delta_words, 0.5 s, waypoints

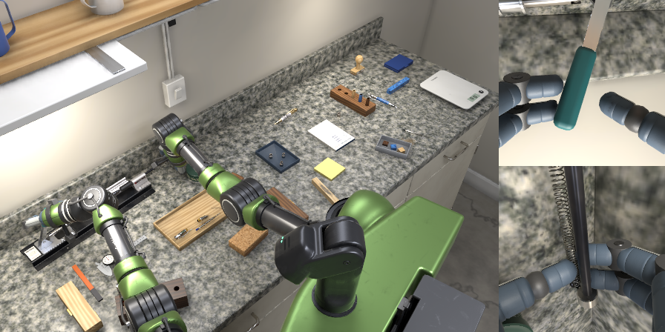R -275 1173 1247, -32 74 59, -55 -65 52, 3, tips 0 -13 127, 12 4 130, -12 10 131. L -586 1083 925, -67 58 47, -68 -21 -71, 28, tips 0 22 130, 12 -22 131, -12 -24 132. Base. Camera 1206, 0 70 72, 100 1 0

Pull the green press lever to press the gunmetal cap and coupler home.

R up 2 tipaway 0 close 3t500513494i500488489m500482488 L left 17 up 9 near 20 tipaway 4 tipright 4 close 1t500501499m500504498 B500500500
